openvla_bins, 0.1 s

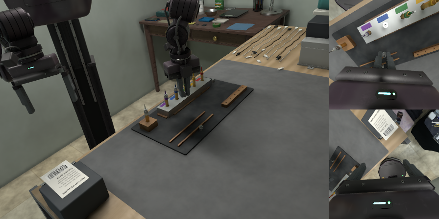R -303 -18 695, 24 88 42, -96 27 -1, 110. L 69 -59 894, 14 83 54, 93 -30 23, 11. Base. Camera 539, -13 -83 -54

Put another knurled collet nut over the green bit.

128 128 128 128 128 128 255 129 115 140 126 117 120 0 128 128 128
